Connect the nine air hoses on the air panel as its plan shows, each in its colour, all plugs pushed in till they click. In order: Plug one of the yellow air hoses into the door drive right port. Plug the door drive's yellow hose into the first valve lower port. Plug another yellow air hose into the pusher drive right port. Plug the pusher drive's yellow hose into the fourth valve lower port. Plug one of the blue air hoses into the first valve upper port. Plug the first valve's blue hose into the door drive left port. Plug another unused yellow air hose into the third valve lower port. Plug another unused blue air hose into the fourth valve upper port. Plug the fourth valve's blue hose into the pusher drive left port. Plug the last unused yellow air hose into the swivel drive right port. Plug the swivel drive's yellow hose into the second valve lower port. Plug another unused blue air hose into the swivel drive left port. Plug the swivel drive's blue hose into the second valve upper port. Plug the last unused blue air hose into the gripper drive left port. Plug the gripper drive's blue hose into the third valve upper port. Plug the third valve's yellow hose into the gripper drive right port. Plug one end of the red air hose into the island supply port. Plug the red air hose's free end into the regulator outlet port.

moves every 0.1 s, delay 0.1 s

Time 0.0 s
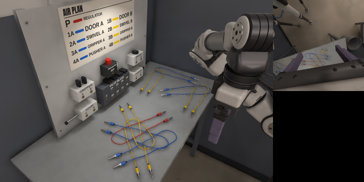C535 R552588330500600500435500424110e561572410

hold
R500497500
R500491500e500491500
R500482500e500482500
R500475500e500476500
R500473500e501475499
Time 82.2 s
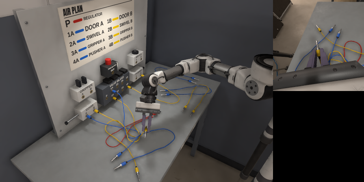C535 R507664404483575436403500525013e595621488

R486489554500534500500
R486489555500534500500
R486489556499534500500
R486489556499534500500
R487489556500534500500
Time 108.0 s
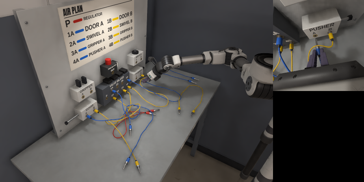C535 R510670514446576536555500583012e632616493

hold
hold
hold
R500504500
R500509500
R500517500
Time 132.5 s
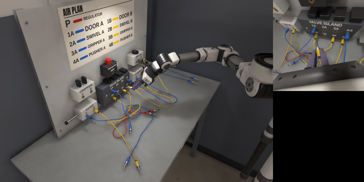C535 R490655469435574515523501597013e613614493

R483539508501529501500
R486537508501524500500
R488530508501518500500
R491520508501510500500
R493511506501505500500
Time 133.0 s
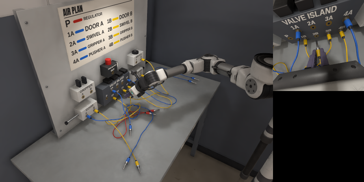C535 R482671473444573539557500582013e598625488

R496505503
hold
R500500501
hold
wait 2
R495500503500498500500
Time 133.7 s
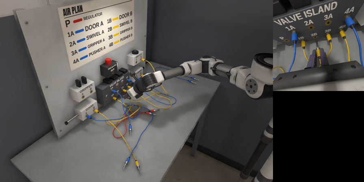C535 R481672474444573540558500581013e597625488

R491500506500497500500
R488499508500497500500
R489500507
R493500505
hold
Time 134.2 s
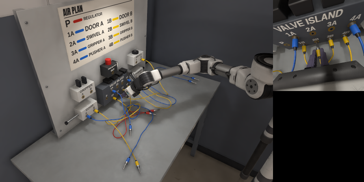C535 R476672477443573538555500583013e595625487

hold
R500500500
hold
R496500503
R492500506
R489500508
R487500509
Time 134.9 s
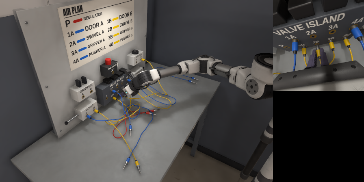C535 R474672478443573538555500583013e593624487

R488500509
R488501509
hold
hold
R498500502500500501500
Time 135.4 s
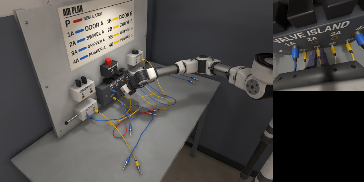C535 R472672480444574538555500583013e591624486

R501500500500500500500
hold
hold
R501500500500500500515
R501500500500500500509
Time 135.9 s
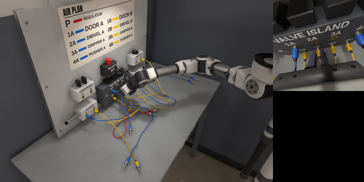C535 R472672480444574537555500583015e591624486

hold
hold
hold
hold
hold
R502496499
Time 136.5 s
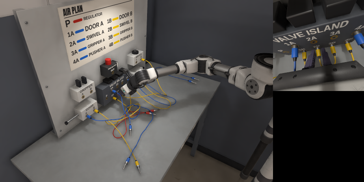C535 R472672480444574537555500583022e591624486

R505491498500501500500
R510482499500504500503
R516474501500509500500
R522466506499515499500
R526461512499520499500
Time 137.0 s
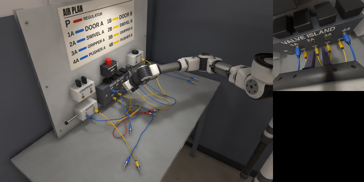C535 R478661480449574543565500576025e593620488

R531460519499525498500
R536463524499528498500
R540467527498529498500
R544470529498529499500e509473505
R546473530498530499500
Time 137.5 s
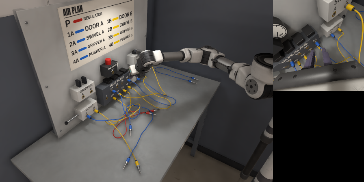C535 R497643492475576559592501538025e596610490

R547476530499530499500e517448504
R547481530498530499500e518439501
R548484531498530499500e520441498
R549493529498529499500e520456496
R550499530498529499500e519467496
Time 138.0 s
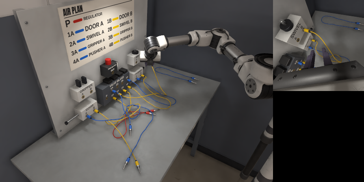C535 R521634508508578562599501487025e606584490

R550505530498529500500e520484499
R549508530498529500500e519487499
R549510529498529500500e518493500
R548509528498528501500
R548511528498528501500e518502502
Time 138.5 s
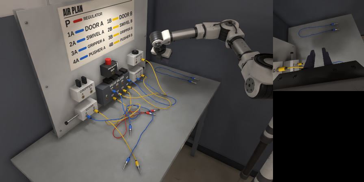C535 R547638523536580547579500439025e616579490

R548513528499528501500e515499501
R546515527499529501500e514502501
R544518525499529501500e512510503
R541524523499529501500e507508502
R539530522499529501500e505513503
